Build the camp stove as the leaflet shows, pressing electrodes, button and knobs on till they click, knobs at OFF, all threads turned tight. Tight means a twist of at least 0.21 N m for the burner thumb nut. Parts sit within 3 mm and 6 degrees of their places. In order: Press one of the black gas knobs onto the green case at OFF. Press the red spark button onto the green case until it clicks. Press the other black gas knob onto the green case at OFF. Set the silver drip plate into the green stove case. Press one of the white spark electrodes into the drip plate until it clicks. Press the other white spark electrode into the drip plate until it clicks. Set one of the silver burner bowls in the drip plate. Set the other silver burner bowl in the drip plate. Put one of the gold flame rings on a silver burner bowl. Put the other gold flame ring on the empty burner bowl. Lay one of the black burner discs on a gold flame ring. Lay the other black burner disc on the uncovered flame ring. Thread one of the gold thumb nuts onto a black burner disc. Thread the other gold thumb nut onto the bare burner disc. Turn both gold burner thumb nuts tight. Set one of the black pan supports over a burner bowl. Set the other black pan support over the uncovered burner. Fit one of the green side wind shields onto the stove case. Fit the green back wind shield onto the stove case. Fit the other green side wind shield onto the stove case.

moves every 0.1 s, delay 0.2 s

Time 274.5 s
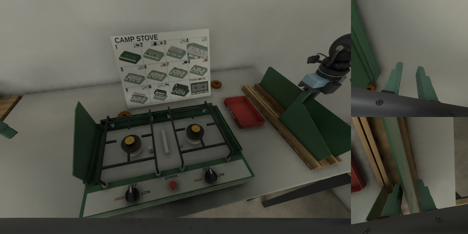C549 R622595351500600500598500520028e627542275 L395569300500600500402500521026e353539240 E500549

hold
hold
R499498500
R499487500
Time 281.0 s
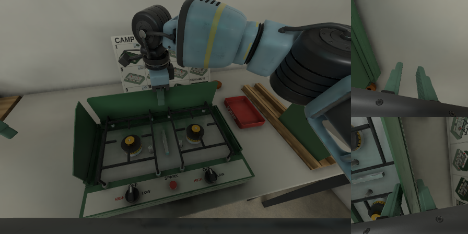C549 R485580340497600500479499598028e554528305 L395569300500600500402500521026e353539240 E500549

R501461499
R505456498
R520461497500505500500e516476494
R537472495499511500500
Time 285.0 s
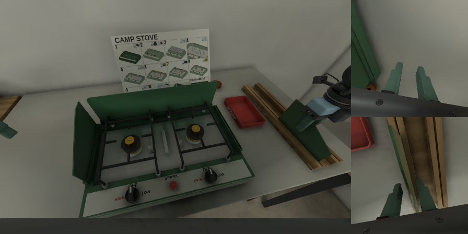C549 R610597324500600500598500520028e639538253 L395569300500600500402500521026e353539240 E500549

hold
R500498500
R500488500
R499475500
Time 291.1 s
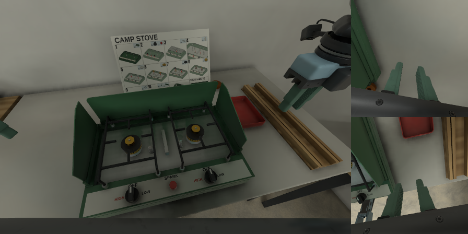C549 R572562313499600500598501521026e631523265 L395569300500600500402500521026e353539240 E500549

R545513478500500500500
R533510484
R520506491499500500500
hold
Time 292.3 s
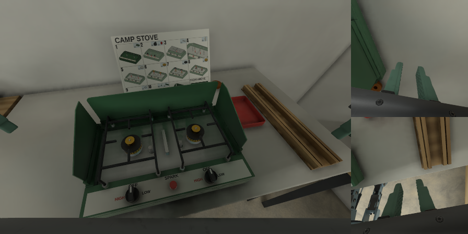C549 R599570300499600500598501521026e643536240 L400563302500600500404500529026e355537244 E500549

L554490526500520500500e527483551
Re500499498 L556491527500520500500e532475545
L555490526501519500500e536472541
L554491526500519499500e538478538
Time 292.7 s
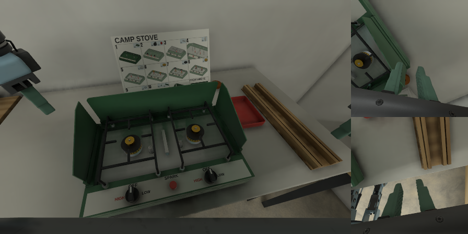C549 R599570300499600500598501521026e643536240 L423558313500600500419500558026e364533266 E500549

L555491527500520499500e543477536
L556491527501520499500e546479533
R500501500 L555492527501519500500
L555492527501519500500
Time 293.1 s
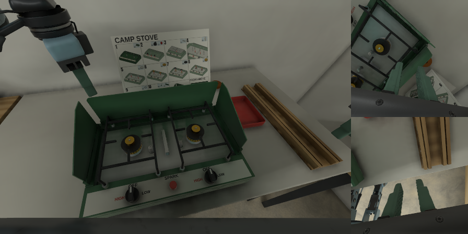C549 R599570300499600500598501521026e643536240 L446554325500600499439500580026e381521283 E500549

L554494526501520499500
L553501526500520499500
L548509524500519500500e550502517
L533517516501512500500e531505510
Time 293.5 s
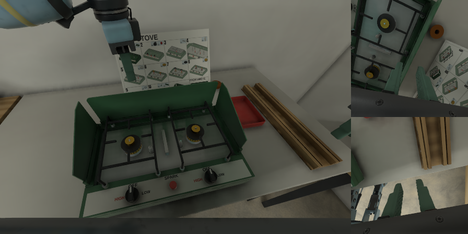C549 R599570300499600500598501521026e643536240 L470551336500600500465500594026e404517296 E500549

L515520508e511508505
L503514503
hold
hold
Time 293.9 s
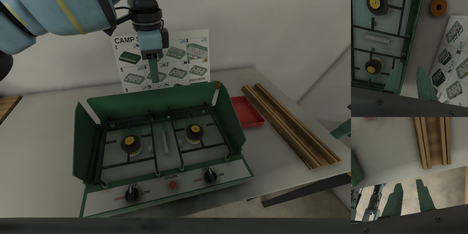C549 R599570300499600500598501521026e643536240 L482558342499600500479500598026e419519301 E500549

hold
L499509501
L497519501499500499500
L497524500
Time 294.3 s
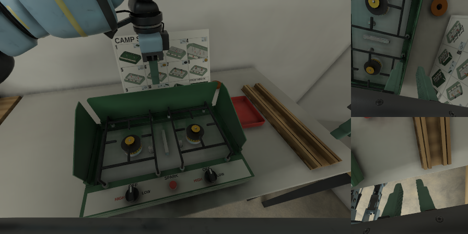C549 R599570300499600500598501521026e643536240 L482559342500600500479499598026e418520301 E500549

L498525500
L500525500
L500526500
L500523500e497509501
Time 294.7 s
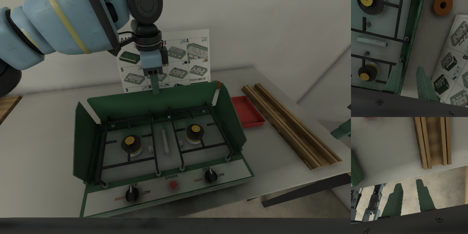C549 R599570300499600500598501521026e643536240 L481569342500600499479501598026e416525302 E500549

L499518500
L500509500
hold
hold
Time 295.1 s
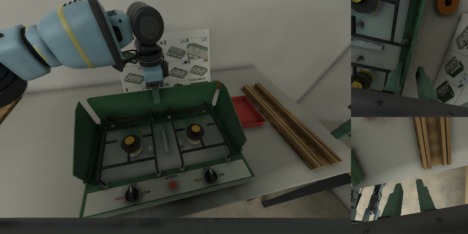C549 R599570300499600500598501521026e643536240 L481578342500600499479501598026e415530303 E500549

L500500500
L500500500500500500474
hold
hold
hold
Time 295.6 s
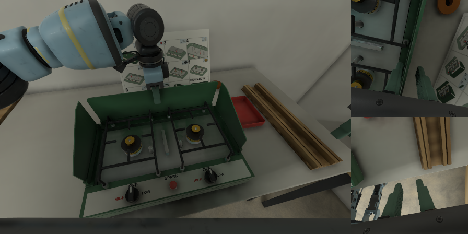C549 R599570300499600500598501521026e643536240 L482578342500600499479501598018e415530303 E500549

hold
L500497500
L500495500
L500494500
hold
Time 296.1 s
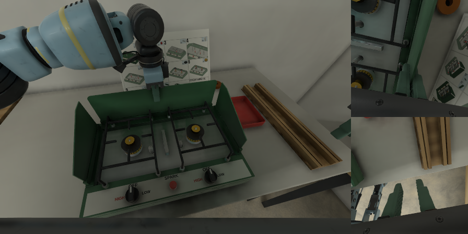C549 R599570300499600500598501521026e643536240 L481578342500600499479501598002e415530303 E500549

hold
L500498500
L500498500501500500500
L500500497502500500500
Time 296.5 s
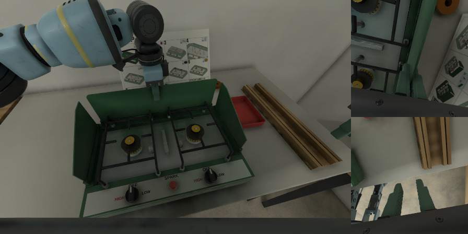C549 R599570300499600500598501521026e643536240 L481577342500600499479501598002e415530303 E500549

L499502495503500500500
L500503497
L501504498500500500500
hold
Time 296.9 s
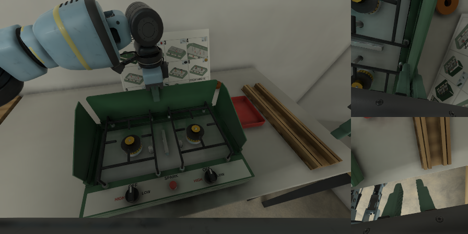C549 R599570300499600500598501521026e643536240 L481577341500600503479497598002e414530302 E500549

hold
hold
L501502499499500500524
hold
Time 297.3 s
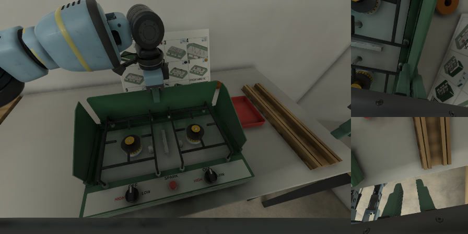C549 R599570300499600500598501521026e643536240 L482578341500600504479496598002e414530302 E500549

L500501499
hold
L500494500
L500482500
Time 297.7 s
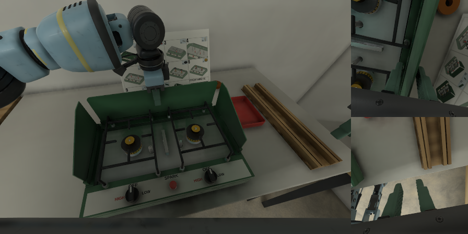C549 R599570300499600500598501521026e643536240 L482579341500600503479497598026e414530303 E500549

L500470500
L499460500e503478497
L493459496e498477494
L481463491e485483491
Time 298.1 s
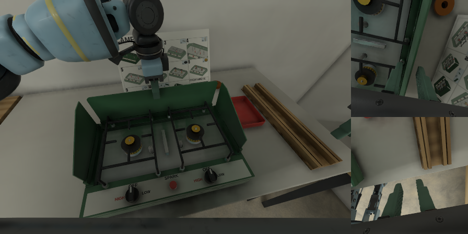C549 R599570300499600500598501521026e643536240 L482569341500600503479497598026e415527302 E500549

L467473485e471490488
L455484480499500500500e458496483
L449492476e451500478
L447500474e449505474
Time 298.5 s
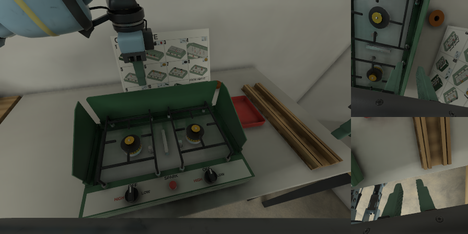C549 R599570300499600500598501521026e643536240 L471555336500600503479497598026e408519298 E500549

L447503475499500500500e451508471
L447504475e456510470
L447505475e457512466
L447505475e460510462
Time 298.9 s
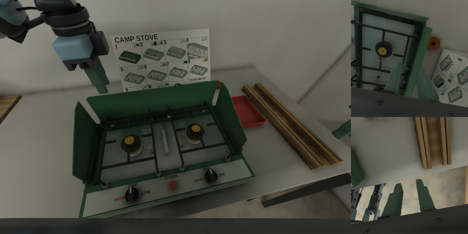C549 R599570299499600500598501521026e643536240 L448554325500600502479498598026e387520287 E500549

L447504475
L447504474498500501500
L447505474
L447505475
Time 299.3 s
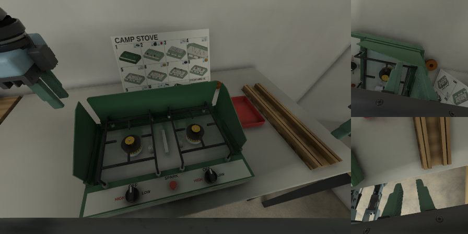C549 R599570300499600500598501521026e643536240 L425557314501600501479499598026e369526271 E500549

L448510476
L453518478
L464523483499500500500
L481523491
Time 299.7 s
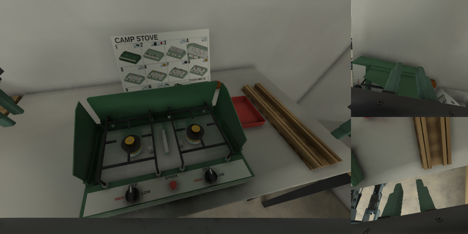C549 R599570300499600500598501521026e643536240 L403560303500600500479500598026e357533251 E500549

L492517497
L498508500
hold
hold
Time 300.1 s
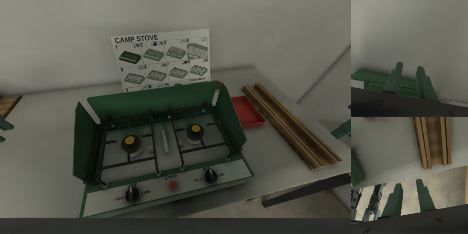C549 R599570300499600500598501521026e643536240 L395569299501600499479501598026e353538239 E500549

hold
hold
hold
hold
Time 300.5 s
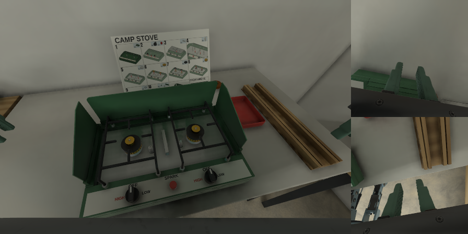C549 R599570300499600500598501521026e643536240 L395569299501600499479501598026e353538239 E500549

hold
hold
hold
hold
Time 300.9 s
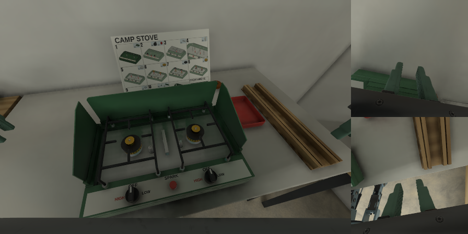C549 R599570300499600500598501521026e643536240 L395569299501600499479501598026e353538239 E500549

done
